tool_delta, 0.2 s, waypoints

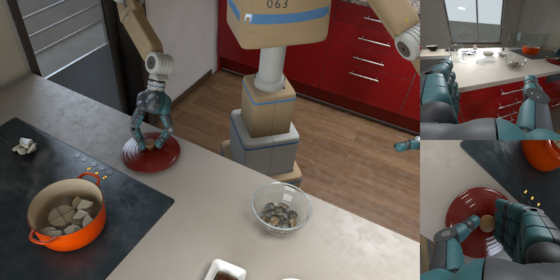R -211 910 1018, -17 87 -47, -97 -24 -10, 33, tips 0 -37 180, 43 22 184, 14 22 184, -14 22 184, -43 22 184. L 659 830 824, -77 7 -63, -63 -5 77, 156, tips 0 97 180, 43 -93 183, 14 -93 183, -14 -93 183, -43 -93 183. Camera 971, 0 67 75, 100 0 0

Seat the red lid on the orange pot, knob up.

R500498500501501501485t500519494i500490496m500491496r500490496l500491496 L500500500500500500500
